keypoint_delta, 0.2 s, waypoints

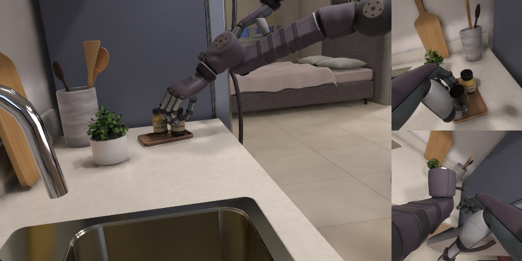R 169 72 1051, 0 100 0, -100 0 10, 114, tips 15 -24 137, 21 109 141, 4 109 141, -13 110 136, -28 111 118. L -75 228 985, -27 92 27, 87 12 48, 35, tips 15 -15 139, 21 -65 141, 4 -65 140, -12 -59 136, -27 -62 121. Camera 288, -2 27 96, 100 8 0

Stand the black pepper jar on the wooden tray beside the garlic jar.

R500500500500500500500500500 L500500498487499493513502507t501487498i499507498m500506498r500500500
